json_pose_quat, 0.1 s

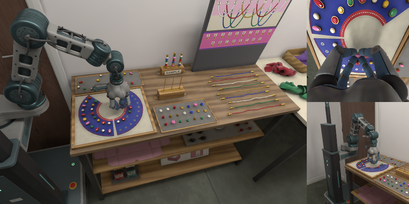R 22 -529 62, 0 0 -100, 75 -66 0, 14, tips 0 -17 157, 17 0 157, 0 17 157, -16 0 157. Base. Camera -612 -480 787, 63 -23 -74, -26 -96 7
{"arm": {"position": [0.022, -0.529, 0.062], "rotation": [0.002, 0.911, 0.412, 0.002], "gripper": 0.014, "thumb": [0.000, -0.017, 0.157], "index": [0.017, 0.000, 0.157], "middle": [0.000, 0.017, 0.157], "ring": [-0.016, 0.000, 0.157]}, "base": [0.000, 0.000, 0.000]}

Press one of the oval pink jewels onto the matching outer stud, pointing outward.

{"arm": {"position": [-0.031, -0.522, 0.063], "rotation": [0.002, 0.904, 0.428, 0.002], "gripper": 0.012, "thumb": [0.000, -0.016, 0.157], "index": [0.015, 0.000, 0.156], "middle": [0.000, 0.015, 0.157], "ring": [-0.015, 0.000, 0.157]}}
